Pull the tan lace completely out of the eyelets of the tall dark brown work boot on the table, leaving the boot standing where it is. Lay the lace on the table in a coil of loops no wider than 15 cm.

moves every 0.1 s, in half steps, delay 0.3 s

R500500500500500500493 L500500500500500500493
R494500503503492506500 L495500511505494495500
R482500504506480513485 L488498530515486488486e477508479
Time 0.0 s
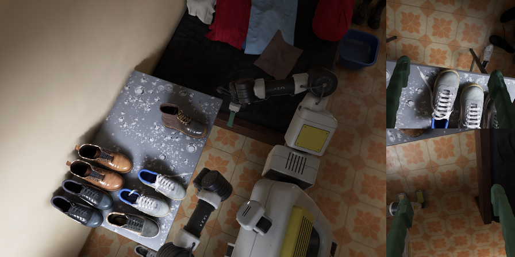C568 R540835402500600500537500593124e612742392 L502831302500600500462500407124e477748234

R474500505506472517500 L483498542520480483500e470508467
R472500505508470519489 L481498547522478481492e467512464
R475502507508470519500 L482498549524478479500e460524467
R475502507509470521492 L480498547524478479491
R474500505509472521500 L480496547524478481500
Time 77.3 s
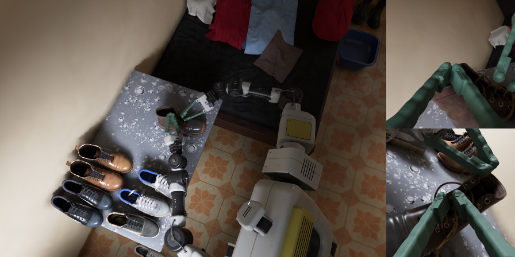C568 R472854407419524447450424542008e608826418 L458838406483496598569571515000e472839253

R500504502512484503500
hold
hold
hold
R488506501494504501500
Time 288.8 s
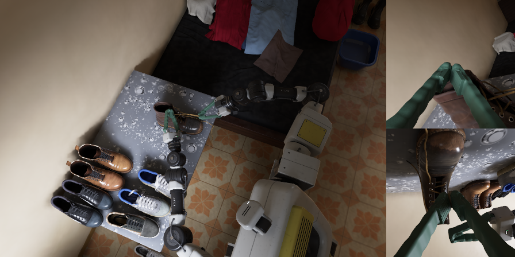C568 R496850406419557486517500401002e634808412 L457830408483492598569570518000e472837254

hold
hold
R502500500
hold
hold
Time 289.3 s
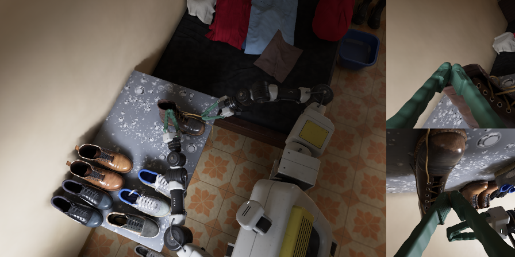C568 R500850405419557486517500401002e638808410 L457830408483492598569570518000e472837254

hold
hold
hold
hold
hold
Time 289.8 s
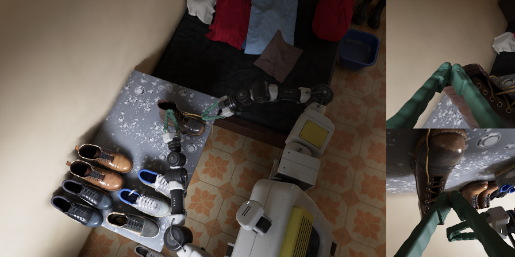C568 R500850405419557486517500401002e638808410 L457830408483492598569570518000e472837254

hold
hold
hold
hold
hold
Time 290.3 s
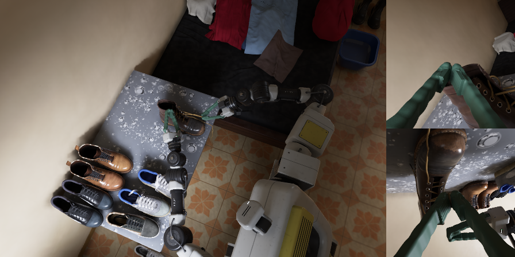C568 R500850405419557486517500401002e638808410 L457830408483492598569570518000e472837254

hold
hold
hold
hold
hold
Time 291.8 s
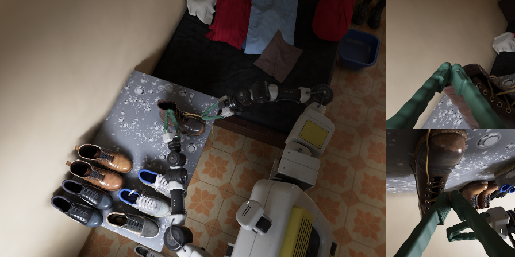C568 R500850405419557486517500401002e638808410 L457830408483492598569570518000e472837254

hold
hold
hold
hold
hold
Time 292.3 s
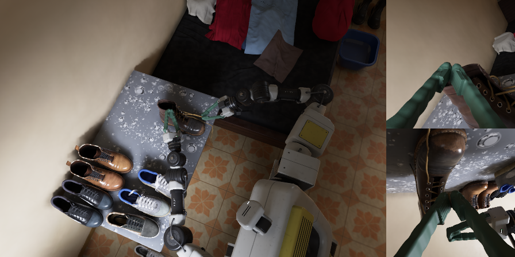C568 R500850405419557486517500401002e638808410 L457830408483492598569570518000e472837254

hold
hold
hold
hold
hold
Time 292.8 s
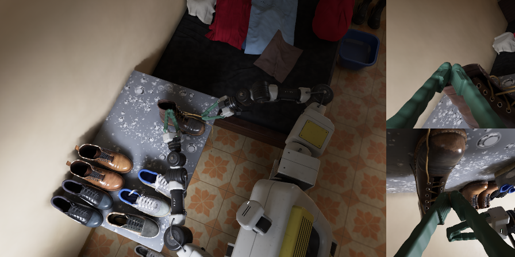C568 R500850405419557486517500401002e638808410 L457830408483492598569570518000e472837254

hold
hold
hold
hold
hold
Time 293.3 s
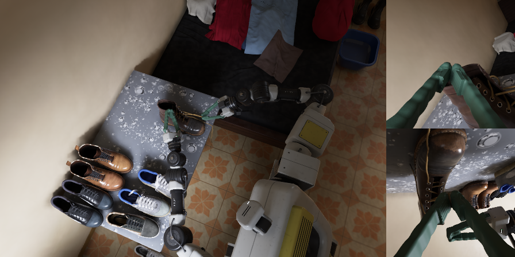C568 R500850405419557486517500401002e638808410 L457830408483492598569570518000e472837254

hold
R500500498 L500498496
R492506487500502498500 L504496481e481496480
R485512474502504498500e483506508 L506494465e465490464
R480514466502506498500 L509496455500502500500e456484455
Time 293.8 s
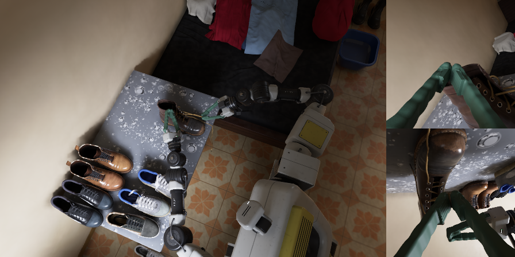C568 R500850405419557486517500401002e638808410 L457830408483492598569570518000e472837254

R480512466502506496500 L512500452498504500510e456482453
R478512464500506496500 L519506455496508502509e462486454
R474510467500508496500 L523514459495512505513
R468508470500508498500 L527518458495514507500
R469508474502506498500 L527520460495514507509
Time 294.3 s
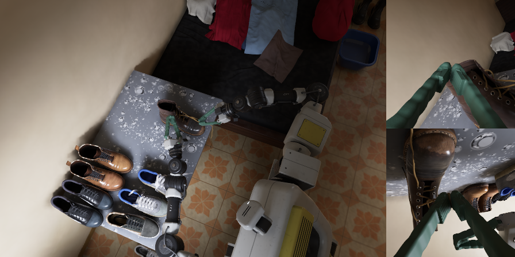C568 R495853398420559490513500401002e633809412 L460829397485493599569571516005e463834246

R477508477502504498500 L527518460495514505500
R487504479500504498500 L527518460495514505506
R500502480 L526518463495512505500
R508502481 L524516467495512505500
R512502482 L516508480
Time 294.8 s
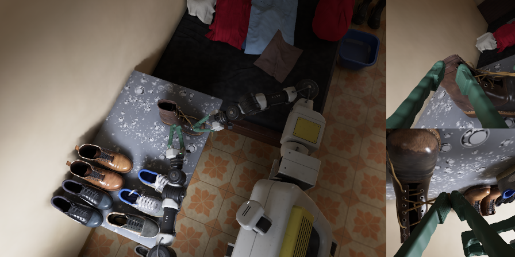C568 R488855390421561494507500400002e622808417 L467834386497497600566575504021e455833234

R514500482 L505502493
hold
hold
R502500498
hold
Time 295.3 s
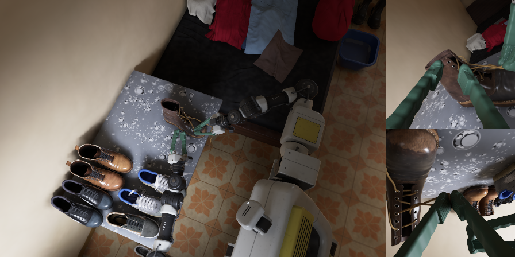C568 R490856386421561495506500400002e621808417 L471837380503500600564576498025e452832228

hold
hold
hold
hold
hold
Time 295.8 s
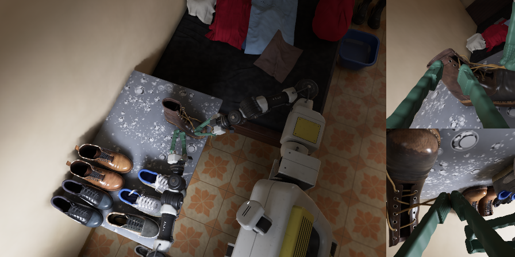C568 R490856386421561495506500400002e621808417 L471837381503500600564576498025e452832228

hold
hold
hold
hold
hold
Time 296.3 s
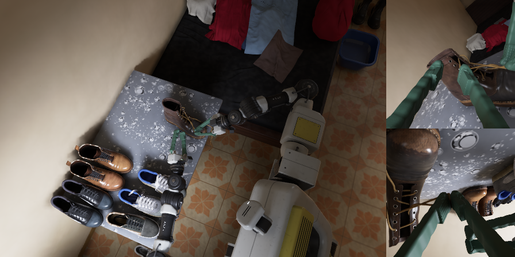C568 R490856386421561495506500400002e621808417 L471837381503500600564576498025e452832228

hold
hold
hold
hold
hold
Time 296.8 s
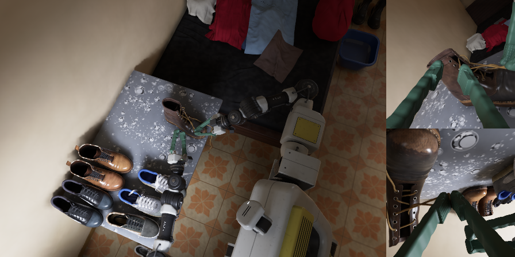C568 R490856386421561495507500400002e621808417 L471837381503500600564576498025e452832228

hold
hold
hold
hold
hold
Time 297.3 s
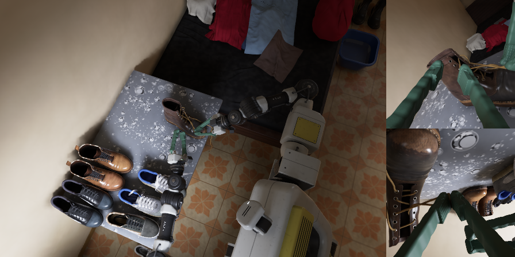C568 R490856386421561495507500400002e621808417 L471837381503500600564576498025e452832228

hold
hold
hold
hold
R507486505500500504500 L511504509500502500500
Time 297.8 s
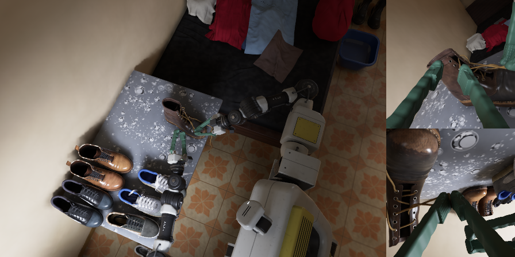C568 R490856386421561495507500400002e621808417 L471837381503500600564576498025e452832228

R514472512499502508500 L522510517500506502497
R518462518499502510500 L531512522500506502500
R516462518499502512500 L531512522500506500500
R511460521499502512500 L529512523500506500500
R509460521499502512500 L531512522500506500500
R507462521499502512500 L531512524500506500500
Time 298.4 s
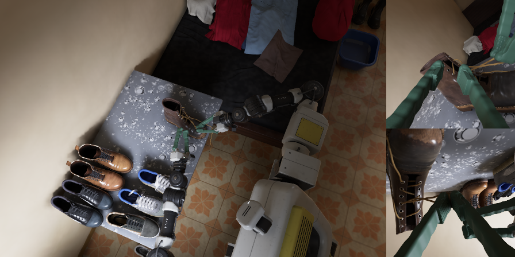C568 R493850388418557495506500400002e627808415 L476839384507500600564577495022e454833231

R506466517499502512500e529508486 L531512524500508502500
R503478512499502508500e517510492 L527512523500506502500
L529512523500506500500
L529510521500506500500
L526510519500506500500
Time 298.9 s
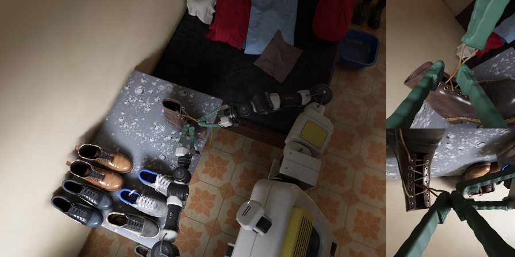C568 R495840393412548497503500400002e637809411 L484842391513500599563577492022e458835238

L516506512
hold
hold
hold
hold
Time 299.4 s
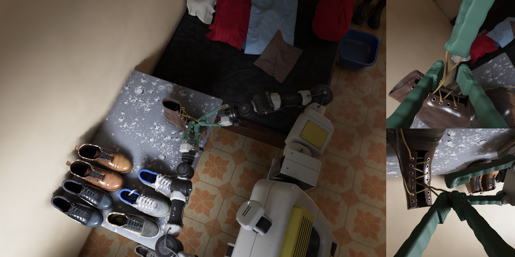C568 R495840394412547497503500400002e638809410 L490844395517500598562577489022e462836244

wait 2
R496500497 L497502510
R493500493 L494502519
L496502515e509506511
Le506518501
Le508526497
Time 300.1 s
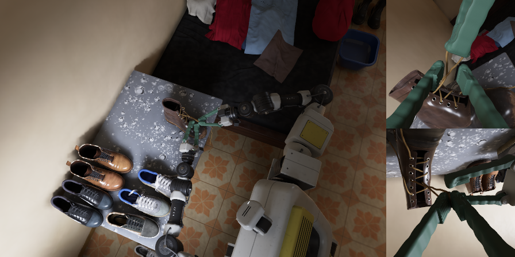C568 R495839393412547497503500400002e637809410 L489844396517500598562577489022e463836244

R498500498 L498498502
R496500497 L497500512
R493500495 L498500518
L500500520
L502500518
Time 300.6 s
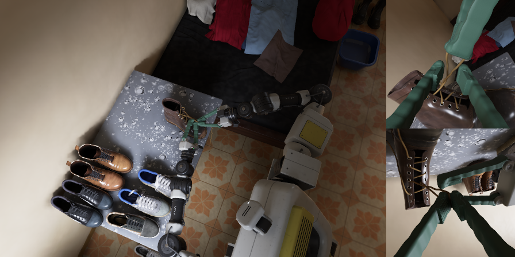C568 R494839393412547497503500400002e636809411 L488845398517500598562577489022e465839246

L502500516
L502500514e511504511
Le507506505
hold
hold
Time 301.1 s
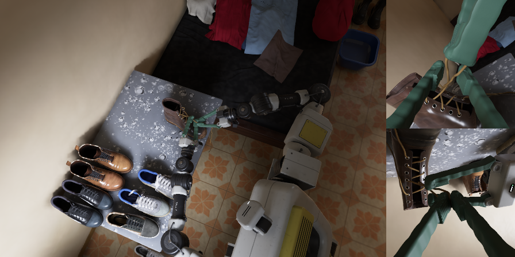C568 R493839392412547497503500400002e635809411 L489845403518500598562577489022e468838250

R498502502
R495504507498502500500
R495504505482510500500 L500500500
R498502502462520499500
R500500500439532497500
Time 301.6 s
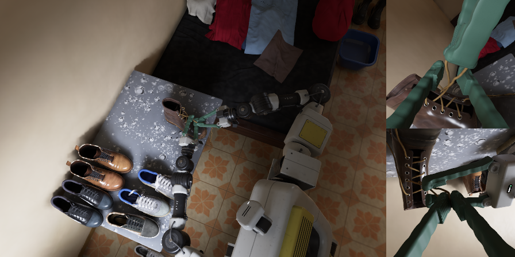C568 R493840392412547497503500400002e635809411 L489845404517500598562577489022e469839251

R500500500423540497500
R500500500417544498500
R500500500417546498500
R500500500417546498500
R500500500415544498500
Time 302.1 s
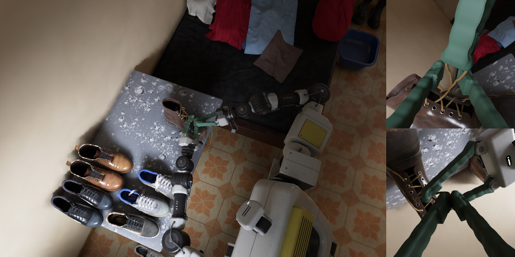C568 R493840393412547497478452415002e634809412 L489845404517500598562577489022e469839251

R502500500415544498500e500506502
R502500500415544496500
R500498498415544496500
R500500498415544498500
R502500500417546498500
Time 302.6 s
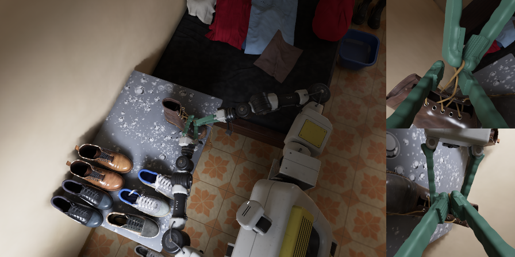C568 R493840393412547497454412488002e635809412 L489845404517500598562577489022e469839251

R502500500417546498500
R500498500415544498500
R500500500415544498500
R500500500415544496500e498504502
R500500500425540497500
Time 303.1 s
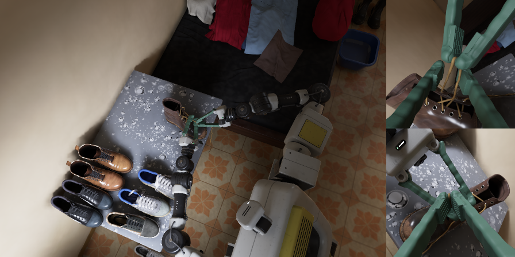C568 R493840393412547498465437569002e635808412 L489845404517500598562577489022e469839251

R500500500441532499500
R502500498464520498500
R502498498484508500500
R502498498
hold
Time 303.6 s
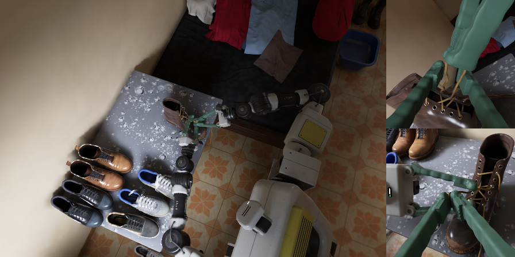C568 R493840393412547497495496600002e635809412 L489845404517500598562577489022e469839251

hold
L500500498500500500504
L497502492499500494500
L494504487496500486503e491502489
L496508486496500484500e490504487
L499508488498500486491
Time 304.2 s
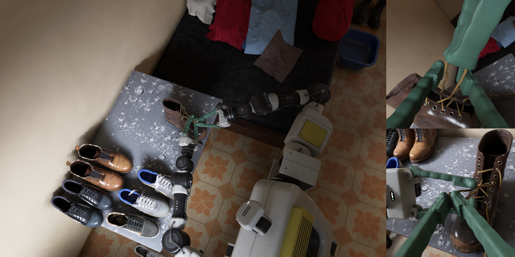C568 R493840392412547497497500600002e635809411 L489845404517500598562577489022e469839251

L501514494
L502512498500500498497
L502508500500500500492
L500504500500500500505
L500502500500500500508
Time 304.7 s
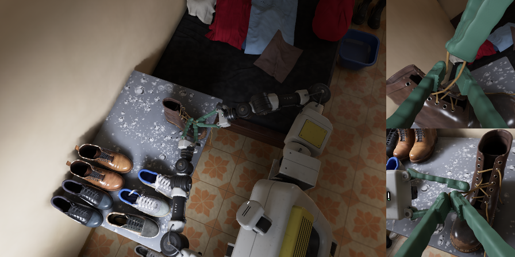C568 R493840392412547497497500600002e635809411 L488847401517500599571570488016e467841248

hold
hold
hold
hold
hold
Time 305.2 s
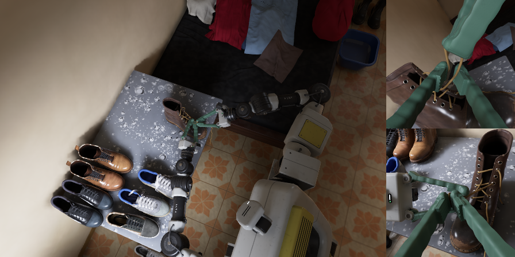C568 R493840392412547497497500600002e635809411 L488848401517500599571570488014e468842248

hold
hold
L500500500500500500484
hold
hold
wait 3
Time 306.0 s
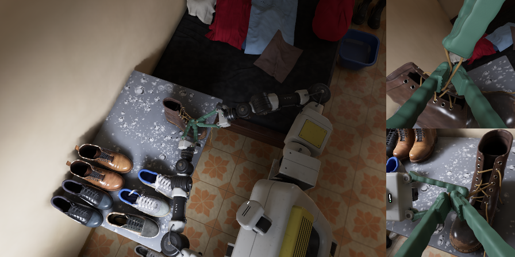C568 R493840393412547497497500600002e635809411 L488848401517500599571570488002e468842248

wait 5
R502498498500500500512
hold
R500498500
hold
hold
hold
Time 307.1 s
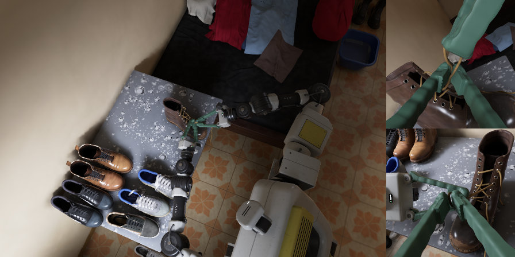C568 R493840392412547497497500600008e635809411 L488848401517500599571570488002e468842248

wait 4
R506496499
R518490500
R526484501500500498500
R527480503498502496500
R515476510495506491500
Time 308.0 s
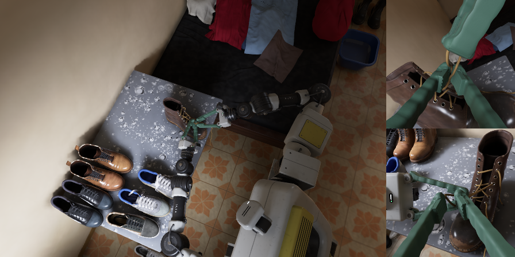C568 R494839392412547497497500600014e635809411 L488848401517500599571570488002e468842248

R504472520491514479500
R489472526488518471500
R477480529488520469500
R467492530488522471500
R459502529488522471500e371464530 Le500500498
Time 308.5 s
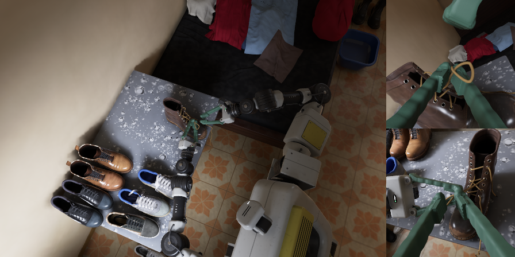C568 R498833395417556500504505600014e634808412 L488848401517500599571570488002e468842248

R457508525490520471500e379460519
R460508523491518473500e396454507
R464512520491518473497e413446500
R466518518491518473500e420436492
R468526516490520471500e422434485
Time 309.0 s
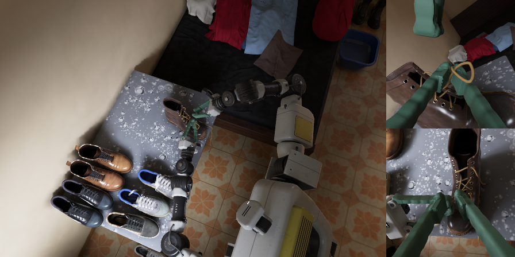C568 R489832403435576506524512596014e604800420 L488848401517500599571570488002e468842248

R473534511490522471500e423434479
R477542507490520471500e423448477
R480544504491518473500e424458475
R482542502491518475500e431470476
R488524501494512485500e456480483
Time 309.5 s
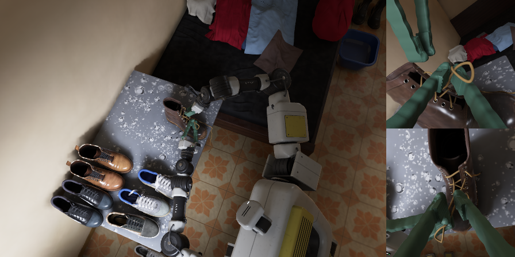C568 R480839407459591507543513589011e582784417 L488848401517500599571570488002e468842248

hold
hold
L502500500
hold
Le502508500
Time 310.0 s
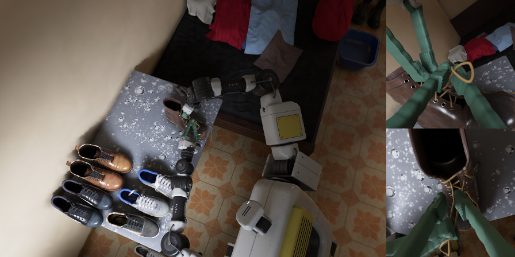C568 R477846407473596505554511583011e568777413 L488848401517500599571570488002e468842248

Le506518497
Le510524497
L502500502
L507502507
L514504512
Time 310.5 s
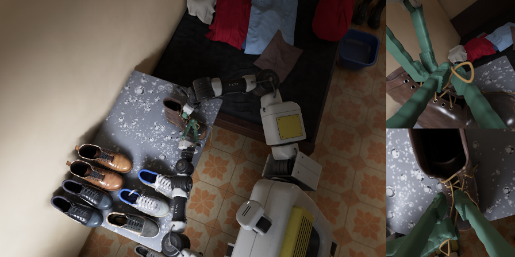C568 R477846407473596505554511583011e568777413 L488848401517500599571570488002e469844248

L516504514e510492515
L514502514e508488515
L512502515
L512504513
hold
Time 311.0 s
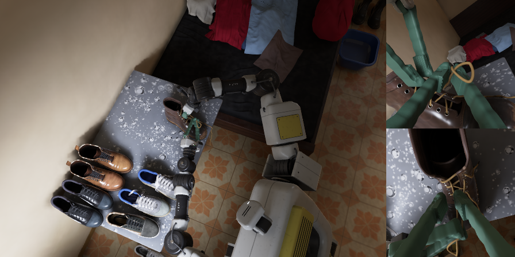C568 R477846407473596505554511583011e568777413 L491848403517500599571570488002e471845250

hold
hold
R498506500509494491503e478482487
R498512502520486481503e454460469
R496514500524484479503e445452460
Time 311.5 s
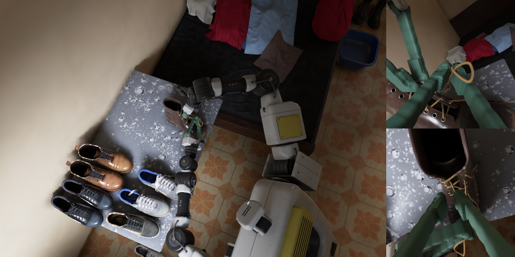C568 R477846407473596505554511583011e568777413 L493849405517500599571570488002e473844252

R498514500524484479496e449456460
R500514504524484479500e444462456
R500512504522484479500e446468456
R498514502514490486500e462482470 L500500500
R498516504507496493500e480498488
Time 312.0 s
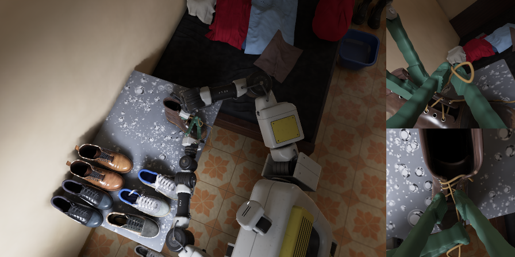C568 R477849408487597520543487589009e558768405 L493849405517500599571570488002e473844252

R501518506
R501518506
R498516504
R498514504
R498510502
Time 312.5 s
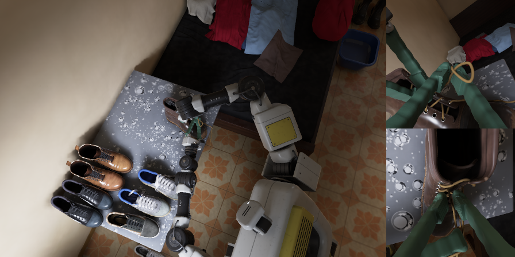C568 R477854409495596528535476590008e550765399 L493849405517500599571570488002e473844252

hold
R500500500
hold
hold
hold
R500500500500500500492
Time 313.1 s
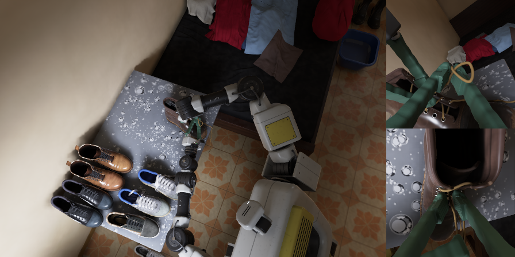C568 R476856410494596528536476590008e549766400 L493849405517500599571570488002e473844252

hold
hold
hold
hold
hold
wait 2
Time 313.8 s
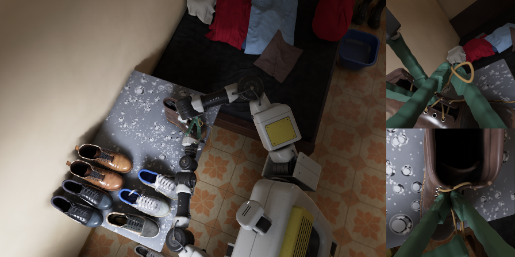C568 R476856410494596528536476590002e549766400 L493849405517500599571570488002e473844252

hold
hold
hold
hold
hold
hold
hold
L500500500500500500520
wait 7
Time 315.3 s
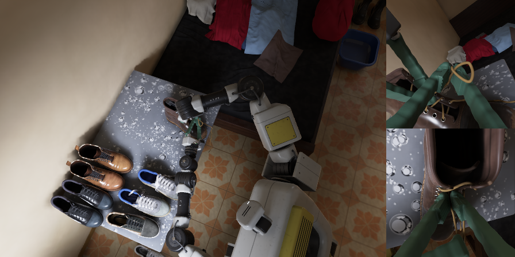C568 R477856410494596528536476590002e549766400 L493849405517500599571570488002e473844252

hold
hold
hold
hold
hold
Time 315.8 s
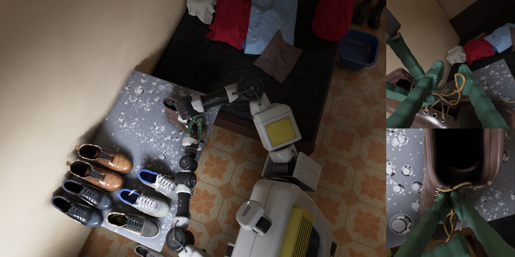C568 R477856410494596528536476590002e549766400 L493849405517500599571570488022e473844252

hold
L499500494
L496500484e482490486
L495502474e473486477
L492502469
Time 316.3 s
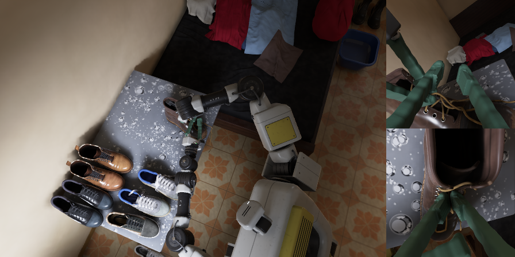C568 R477856410494596528536476590002e549766400 L493849405517500599571570488022e473844252

L494502468
L492496467
L487492461500502500497
L482484448
L475474441500500500494
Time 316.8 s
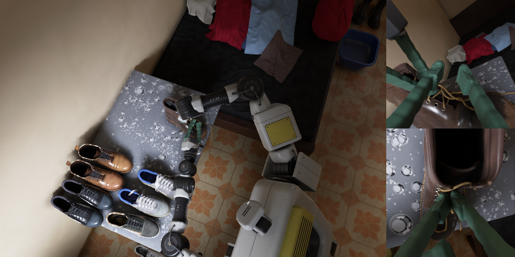C568 R477856410494596528536476590002e549766400 L491849399517500599571570488022e467843246

L469470441
L466468452500498496500
L460470469501488488500
L454468487504480481495
L450466502503476477500
